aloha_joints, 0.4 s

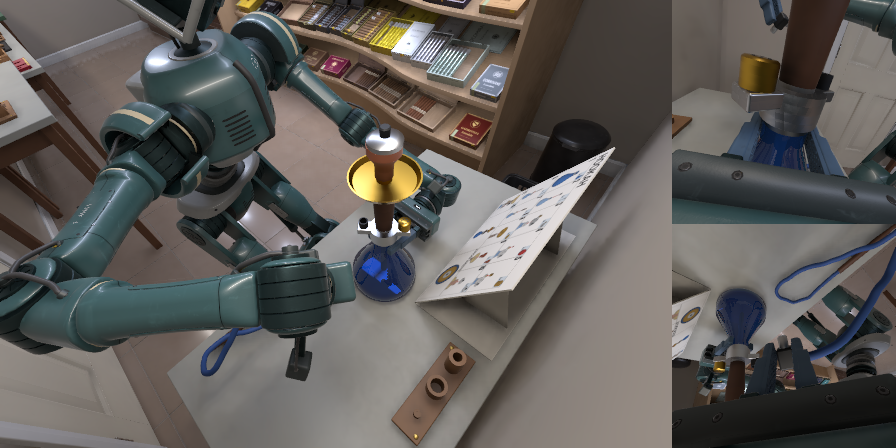R joints 110 67 -102 88 -51 100 88, 414 -326 288, -24 46 -85, -88 -47 0, 19. L joints 51 -5 -41 39 -62 90 -94, 464 -130 160, -48 -88 0, -88 48 0, 48. Torso joints 328. Base. Camera 575 -519 722, -31 55 -77, 93 36 -11
[0.898, -0.089, -0.720, 0.689, -1.078, 1.564, -1.648, 0.43, 1.926, 1.177, -1.781, 1.543, -0.888, 1.741, 1.530, 0.17, 0.328, 0.000, 0.000, 0.000]

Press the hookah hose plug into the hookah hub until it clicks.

[0.901, -0.091, -0.720, 0.683, -1.078, 1.563, -1.651, 0.34, 1.766, 1.158, -1.745, 1.540, -0.575, 1.551, 1.597, 0.00, 0.328, 0.000, 0.000, 0.000]
